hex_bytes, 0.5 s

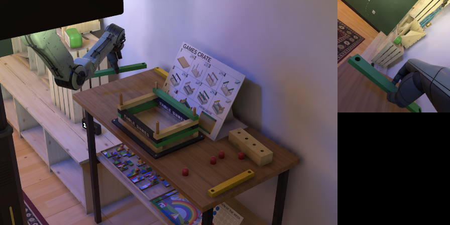R -248 1153 2286, 17 98 6, -33 0 94, 9, tips 19 36 149, 21 75 150, 8 54 76, -13 51 68. Base. Camera 1289, 0 52 85, 100 0 0

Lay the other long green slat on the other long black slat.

7763375858BC7FBC6DFFF8127FE8008008008008008008008008117EE800800800
